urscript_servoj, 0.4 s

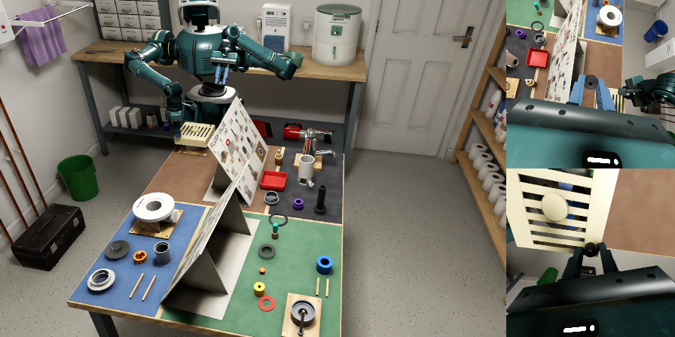R joints 96 1 -103 65 -79 81 -51, 515 38 107, 0 -1 -100, 92 40 0, 31. L joints 90 55 -52 117 -107 101 51, 485 244 357, 66 -4 -75, -5 -100 0, 21. Torso joints 375. Base. Camera 1856 712 957, -79 -19 -58, -23 97 0
servoj([1.6842, 0.0131, -1.8033, 1.1319, -1.3774, 1.4206, -0.8921]) # right
rq_move(182) # right
servoj([1.5760, 0.9577, -0.8992, 2.0460, -1.8753, 1.7615, 0.8862]) # left
rq_move(205) # left
set_torso([0.375])
set_base([0.000, 0.000, 0.0000])

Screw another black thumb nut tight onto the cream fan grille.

servoj([1.6768, 0.0143, -1.7909, 1.1325, -1.3918, 1.4267, -1.1301]) # right
rq_move(215) # right
rq_move(253) # left
